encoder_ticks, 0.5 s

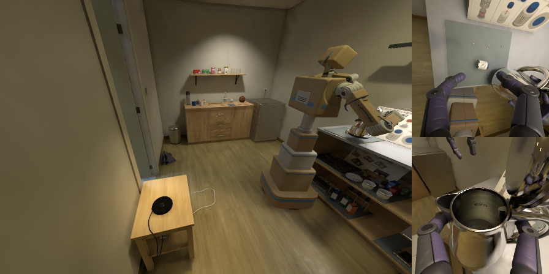R joints 21 42 -24 113 -51 -7 140, 423 -123 191, 42 80 -42, 89 -47 0, 108, tips 0 -61 147, 0 63 148. L joints 108 16 -103 91 -64 7 -83, 468 81 246, 22 -25 -94, 30 -90 31, 59, tips 0 39 146, 0 -37 147. Torso joints 599. Base. Camera -973 -1319 615, -2 90 -44, 100 3 0
2282,2523,1771,3329,1469,1969,3643,108,0,-61,147,0,63,148,3274,2232,877,3080,1318,2132,1108,59,0,39,146,0,-37,147,599,0,0,2048

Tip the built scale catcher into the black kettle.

2282,2525,1771,3333,1469,1967,3644,93,0,-27,147,0,16,149,3084,2299,939,3015,1423,2124,1325,66,0,41,146,0,-41,147,599,0,0,2048
